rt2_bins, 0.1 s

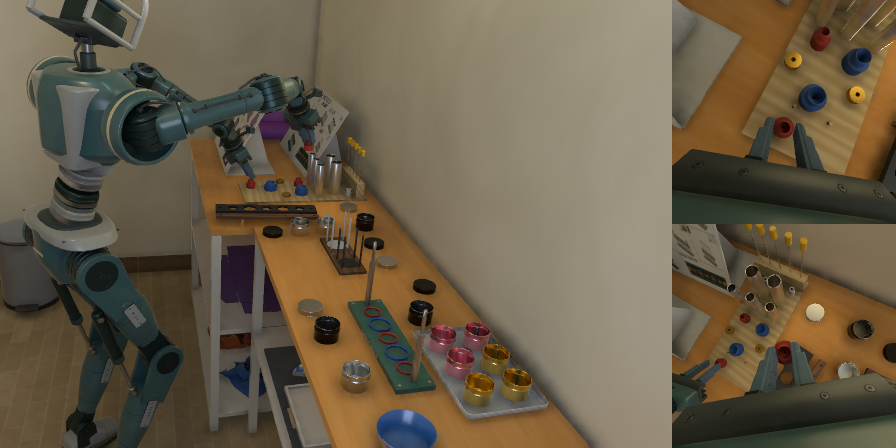R 671 -154 249, 50 8 -86, 18 -98 1, 20. L 637 93 60, 48 -13 -87, -27 -96 -1, 28. Base. Camera -687 -1495 830, 69 60 -41, 69 -72 9

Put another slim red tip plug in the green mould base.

0 128 128 128 128 128 128 254 129 128 123 128 128 128 190 128 128 128
